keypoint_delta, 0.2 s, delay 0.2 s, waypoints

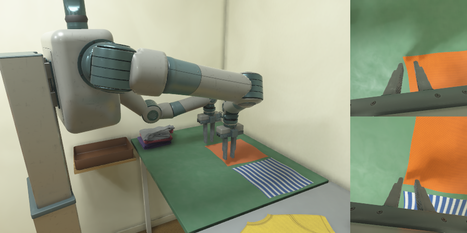R 252 589 1059, 0 100 0, 93 0 37, 32. L 177 589 1253, 0 100 0, 93 0 37, 29. Base. Camera 1414, -1 33 94, 100 3 0

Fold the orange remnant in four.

R501534501499501500500501499 L502535502500501500500501501 B500500500
